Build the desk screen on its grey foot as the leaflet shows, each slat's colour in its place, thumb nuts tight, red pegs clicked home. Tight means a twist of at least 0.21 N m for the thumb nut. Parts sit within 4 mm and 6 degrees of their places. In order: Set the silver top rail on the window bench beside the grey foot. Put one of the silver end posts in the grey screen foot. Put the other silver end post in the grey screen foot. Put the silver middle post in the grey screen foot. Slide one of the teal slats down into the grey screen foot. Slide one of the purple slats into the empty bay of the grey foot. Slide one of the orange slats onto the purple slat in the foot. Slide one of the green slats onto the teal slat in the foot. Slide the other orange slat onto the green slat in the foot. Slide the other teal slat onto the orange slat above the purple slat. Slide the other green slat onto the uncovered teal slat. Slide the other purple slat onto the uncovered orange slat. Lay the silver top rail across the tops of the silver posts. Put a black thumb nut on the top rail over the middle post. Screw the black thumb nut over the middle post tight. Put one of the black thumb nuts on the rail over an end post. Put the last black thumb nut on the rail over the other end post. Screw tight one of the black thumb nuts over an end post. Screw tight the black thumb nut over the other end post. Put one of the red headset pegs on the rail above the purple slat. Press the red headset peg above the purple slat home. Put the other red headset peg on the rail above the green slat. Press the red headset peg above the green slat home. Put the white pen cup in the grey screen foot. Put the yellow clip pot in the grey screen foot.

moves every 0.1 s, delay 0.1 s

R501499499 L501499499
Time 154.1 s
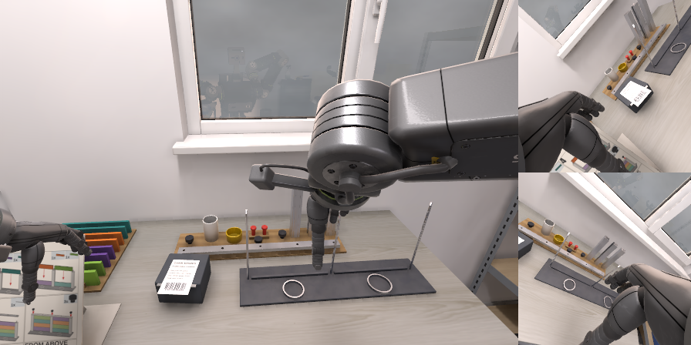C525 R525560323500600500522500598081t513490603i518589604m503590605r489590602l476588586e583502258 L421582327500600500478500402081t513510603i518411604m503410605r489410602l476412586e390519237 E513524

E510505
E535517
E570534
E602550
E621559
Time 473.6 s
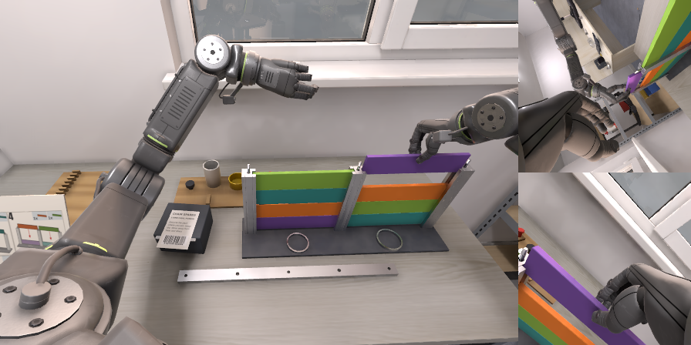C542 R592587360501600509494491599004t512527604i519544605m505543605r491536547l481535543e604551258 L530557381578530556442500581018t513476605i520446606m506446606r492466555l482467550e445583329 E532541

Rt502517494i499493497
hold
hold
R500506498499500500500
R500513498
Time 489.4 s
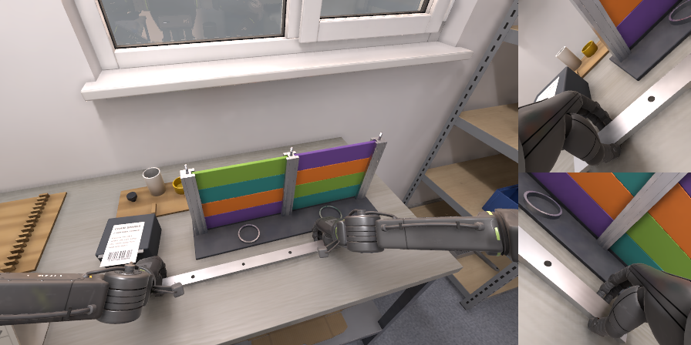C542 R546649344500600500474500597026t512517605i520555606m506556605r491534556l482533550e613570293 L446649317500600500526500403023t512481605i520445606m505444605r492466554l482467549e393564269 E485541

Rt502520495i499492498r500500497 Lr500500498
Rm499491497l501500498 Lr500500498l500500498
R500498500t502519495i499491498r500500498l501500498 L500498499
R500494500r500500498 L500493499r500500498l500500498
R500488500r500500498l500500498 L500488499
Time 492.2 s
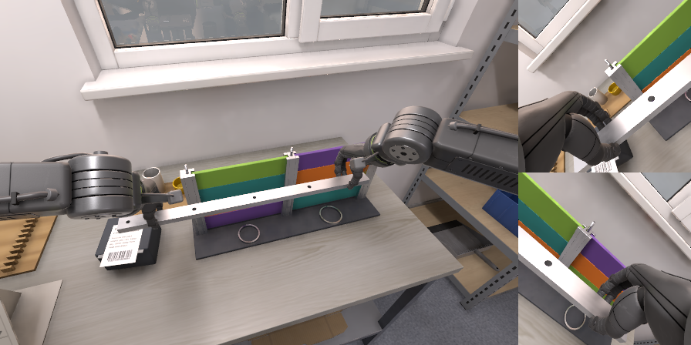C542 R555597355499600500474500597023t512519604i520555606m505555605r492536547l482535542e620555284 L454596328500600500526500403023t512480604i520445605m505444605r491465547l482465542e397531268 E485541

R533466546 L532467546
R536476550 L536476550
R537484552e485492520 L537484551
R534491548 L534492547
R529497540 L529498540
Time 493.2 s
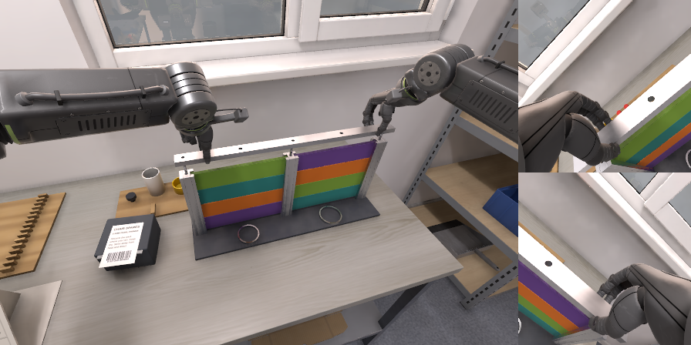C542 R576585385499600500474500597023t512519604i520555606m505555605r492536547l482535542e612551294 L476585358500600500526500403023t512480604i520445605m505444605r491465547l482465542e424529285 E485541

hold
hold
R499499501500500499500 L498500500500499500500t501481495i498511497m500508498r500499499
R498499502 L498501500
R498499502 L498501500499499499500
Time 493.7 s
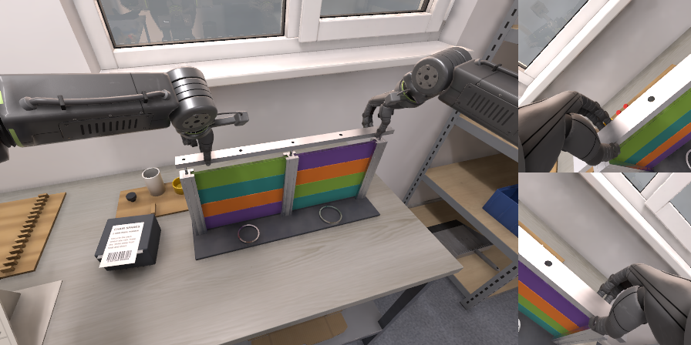C542 R576586386500600500474500597023t512519604i520555606m505555605r492536547l482535542e612552294 L476586359500600500526500403023t512480604i520444606m506444605r491464547l482465542e424530286 E485541

hold
R499499499
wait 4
R499498498t501519495i498491497m500492497 L498499498
hold
hold
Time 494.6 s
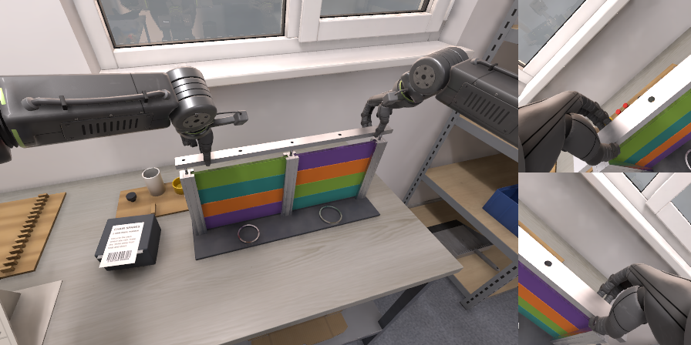C542 R576586386500600500474500597023t512519604i520555606m505555605r492536547l482535542e611552295 L476586359501600499527499404023t512480605i519445606m506444606r491464547l482465542e424530286 E485541

hold
R500499498499500500500 L499499498
R500500499 L499501498
R500502499 L500502498
R500504499 L499504498e503500501
R500505498 L499505498
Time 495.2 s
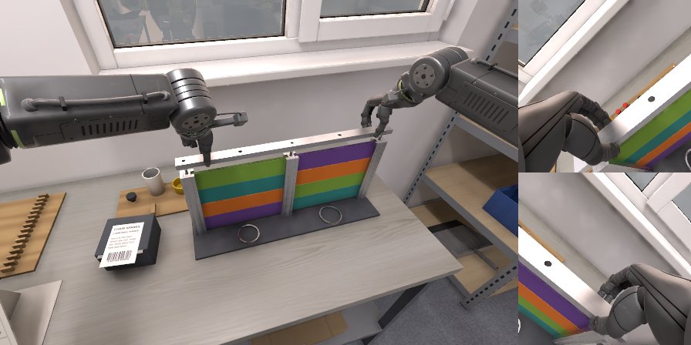C542 R576587386500600499474501597023t512519604i520555605m505555605r492536547l482535542e611552296 L476587359501600499527499404023t512480605i519445606m506444606r491464547l482465542e424531286 E485541

R500506498 L499506498
R500505499 L499505499
R500505499 L499505499
R499503500 L499503500
L498502499
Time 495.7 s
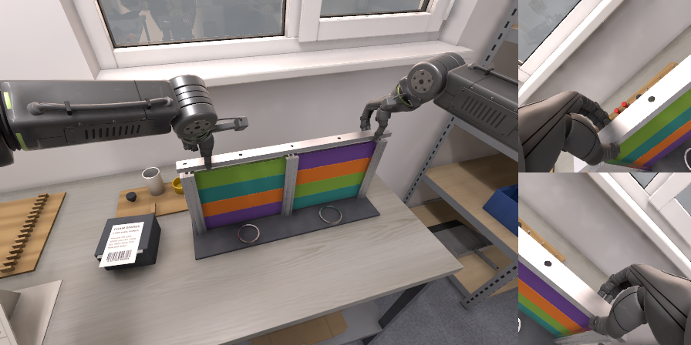C542 R576589386500600499474501597023t512519604i520555605m505555605r492536547l482535542e611552296 L476589359501600499527499404023t512480605i519445606m506444606r491464547l482465542e424531286 E485541

R498500498 L498501498
L498500497
R499500496 L499500496
R501499497 L500500496
L501500498
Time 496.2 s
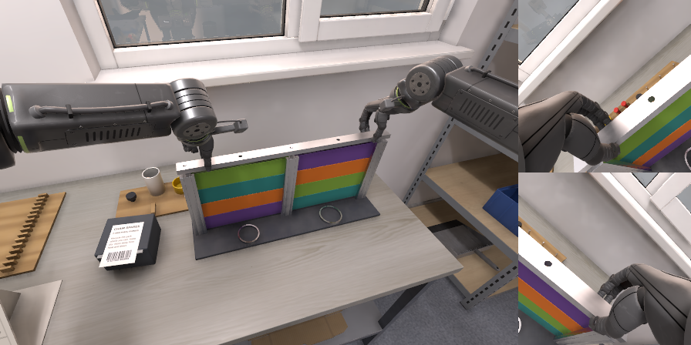C542 R575590386500600499474501597023t512519604i520555605m505555605r492536547l482535542e611553295 L475590359501600499527499404023t512480605i519445606m506444606r491464547l482465542e424531286 E485541

R501499499
R500500499 L500500499m499509496
R499500499 L498500499
hold
hold
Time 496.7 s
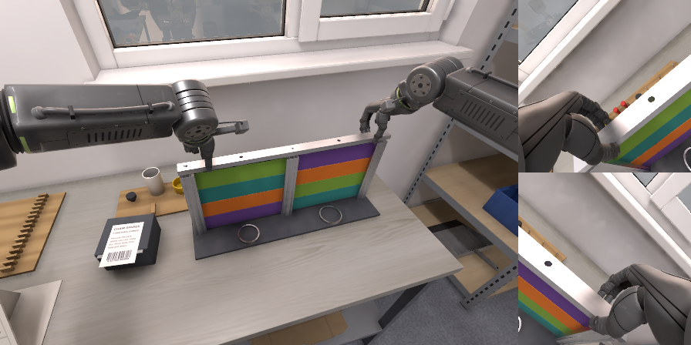C542 R576591386500600499474501597023t512519604i520555605m505555605r492536547l482535542e611553295 L476591359501600499527499404023t512480605i519445606m505444605r491464547l482465542e424531286 E485541

hold
L499499498
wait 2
R499501499 L499501498
R499503499 L499503498
R499504499 L499505498
R500504499 L499504499
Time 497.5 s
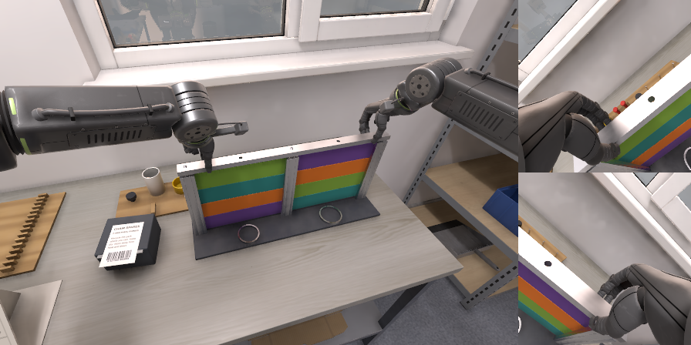C542 R576591386500600499474501597023t512519604i520555605m505555605r492536547l482535542e611553295 L476591359501600499527499404023t512480605i519445606m505444605r491464547l482465542e424532287 E485541

L499502499
hold
L499500498
hold
hold
R499500498500499500500t500514497i499493498m500493498 L498501499t501486497i500508498m500506498
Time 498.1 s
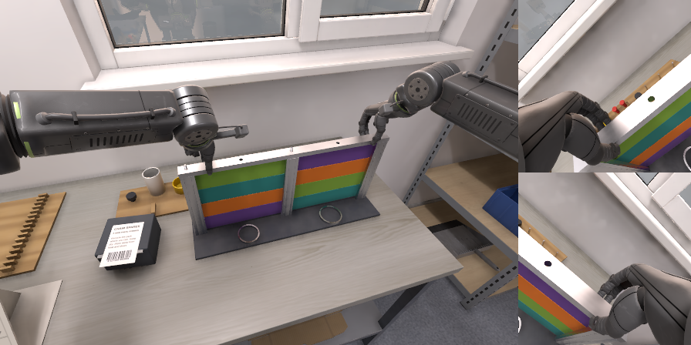C542 R576592387500600499474501597023t512519604i520555605m505555605r492536547l482535542e611554296 L476593359501600499527499404023t512480605i519445606m505445605r491464547l482465542e424533287 E485541

R499501498t500505499i500498499m500498499 Lt500495499i500503499m500502499
Rt500499500i500501500m500501500 Lt500501500i500499500m500499500
Rt500499500i500501500 L499501498t500501500i499498500
Rt500498500i500502500m500502500 Lt500501500i499498500m500498500
R499498499t500498500i500502500m500503500 L500499499t500502500i500497500m500497500
R499490499t500495500i500507500m500507500r500499501l500500501 L500493499t500505500i500493500m500494500r500501501l500501501
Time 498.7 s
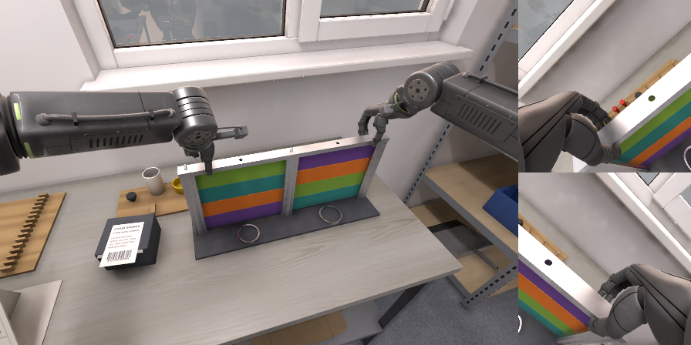C542 R576593386500600499473501596027t512517605i520557605m505557605r492536547l482535542e611554296 L475593359501600499527499404027t512482605i519443606m506443605r491464547l482465542e424533287 E485541

R499481498t501494500i500508500m500508500r500498503l501498502 L500485499t500507500i500492500m500492500r500503503l501502502
R496469494t501497500i500507500r500499505l500499503 L499474498t500504500i500494500r500500504l500501503
R491461487r500499504l501498505 L499466498t500501500i501497500r500501503l500501505
R481461473501498500500e506488492 L499462498r500500506l500501505e503483495
R473468460500497500500r500500502l500500503 L499462498l500500503e505482495
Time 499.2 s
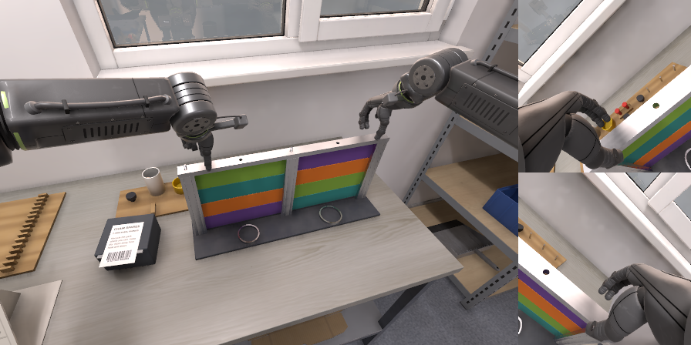C542 R575585385500600499473501596040t512512605i520565605m505565605r492534551l482534545e611552295 L476586359501600499527499404041t512488605i519435606m506434605r491465550l482466545e424530286 E485541

R466475451500496500500r500500502l500500502 L499469498
R465478448500496500500 L500477498l501500501
R466481451500496500500r500500502 L500486499r500500501
R470483457499496500500r500500502l500500501
R476487466499497500500 L499498499l500500501
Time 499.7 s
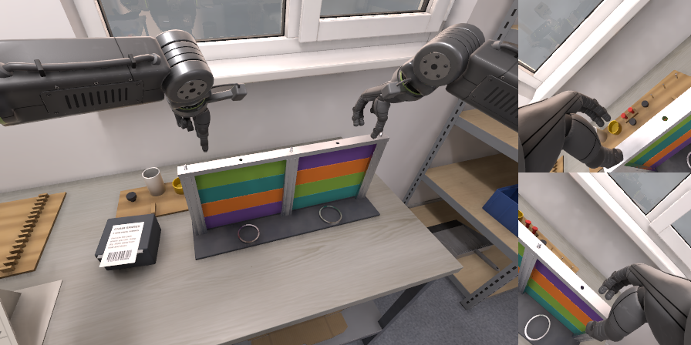C542 R562574367500600500468500595040t513512605i520566605m505565605r492534554l482533549e616549289 L476575359501600499527499404041t512487605i520434606m506434605r492466555l482467549e425525284 E485541

R483490475
R489495485
hold
R498499497
R499499498500499500500
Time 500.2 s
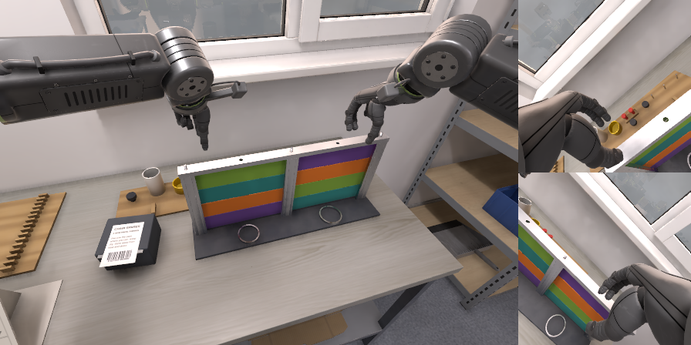C542 R556570358500600500466500594040t513512605i520566605m505565605r492534555l482533550e617549288 L476574359501600499527499404041t512487605i520434606m506434605r492466556l482467550e425524284 E485541

hold
hold
hold
B500500498
R499499499 B500502492
B499503482
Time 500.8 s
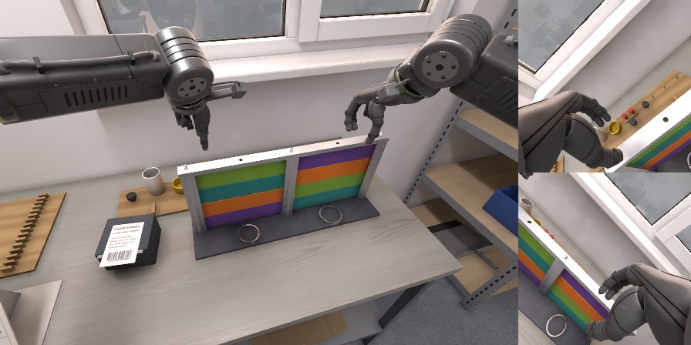C542 R556570358500600500465501594040t513512605i520566605m505565605r492534555l482533550e617549288 L476574359501600499527499404041t512487605i520434606m506434605r492466556l482467550e425524284 E485541

B499505472
B499506462
B499509453
B498510445
B498511438
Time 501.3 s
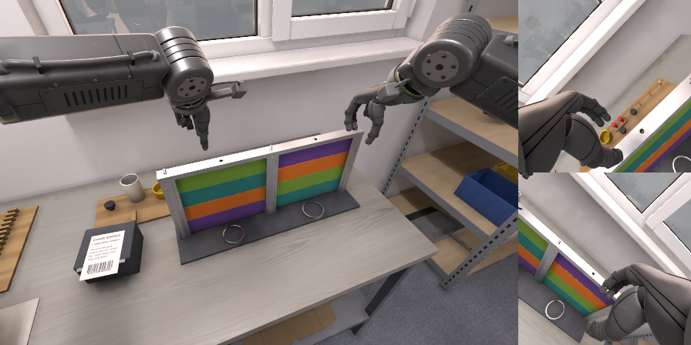C542 R555570358500600500465501594040t513512605i520566605m505565605r492534555l482533550e617549288 L476574359501600499527499404041t512487605i520434606m506434605r492466556l482467550e425524284 E485541

B498512431
B498513425
B497514421
B497514418
B498515415
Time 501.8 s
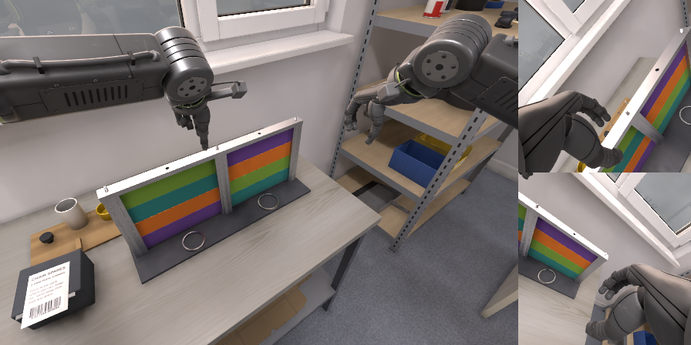C542 R555570358500600500465501594040t513512605i520566605m505565605r492534555l482533550e617549287 L476574359501600499527499404041t512487605i520434606m506434605r492466556l482467550e425524284 E485541

B498515414
B498516414
B498515416
B498515418
B498514422
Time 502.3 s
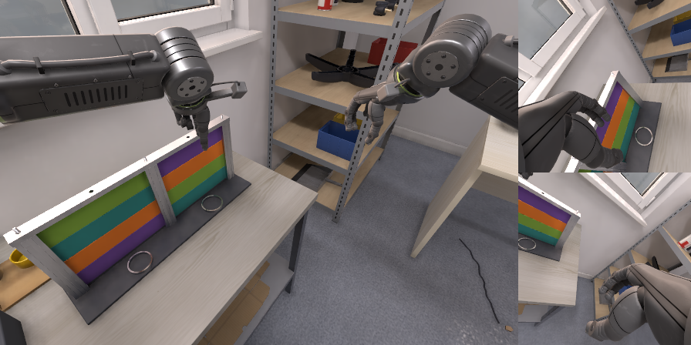C542 R555570358500600500465501594040t513512605i520566605m505565605r492534555l482533550e617549288 L476574359501600499527499404041t512487605i520434606m506434605r492466556l482467550e425524284 E485541

B498513426
B498511432
B498510439
B498509446
B498508454
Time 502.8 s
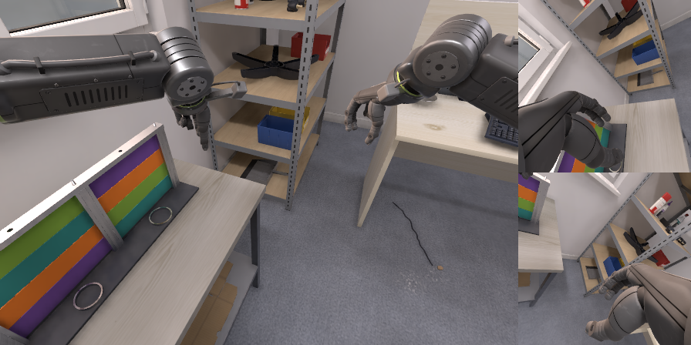C542 R555570358500600500465501594040t513512605i520566605m505565605r492534555l482533550e617549288 L476574359501600499527499404041t512487605i520434606m506434605r492466556l482467550e425525284 E485541

B499507464
B499505474
B499503483
hold
hold
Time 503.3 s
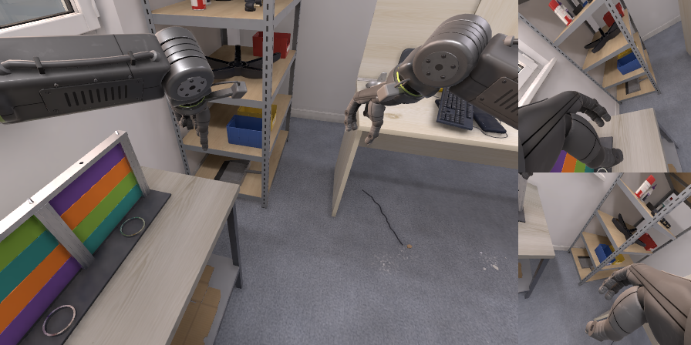C542 R555570358500600500465501594040t513512605i520566605m505565605r492534555l482533550e617549288 L476574359501600499527499404041t512487605i520434606m506434605r492466556l482467550e425524284 E485541

hold
hold
hold
R499504498e499505501 L499504498e501506501
R500512498e499513501 L500512498e501514501
